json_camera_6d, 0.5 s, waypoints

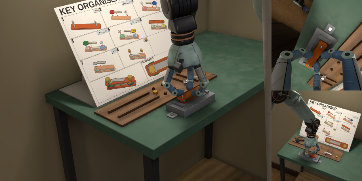R 145 9 1040, 15 90 41, -68 -20 71, 25, tips 0 -20 133, 17 11 132, -19 12 131. Base. Camera 495, -6 -90 -43
{"arm": {"position": [0.145, 0.009, 1.040], "rotation": [-0.717, 0.384, -0.582, -0.680, -0.202, 0.705], "gripper": 0.025, "thumb": [0.000, -0.020, 0.133], "index": [0.017, 0.011, 0.132], "middle": [-0.019, 0.012, 0.131]}, "base": [0.000, 0.000, 0.000]}

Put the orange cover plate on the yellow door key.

{"arm": {"position": [0.145, 0.009, 1.040], "rotation": [-0.717, 0.384, -0.582, -0.680, -0.202, 0.705], "gripper": 0.033, "thumb": [0.000, -0.025, 0.132], "index": [0.022, 0.013, 0.133], "middle": [-0.022, 0.013, 0.132]}, "base": [0.000, 0.000, 0.000]}
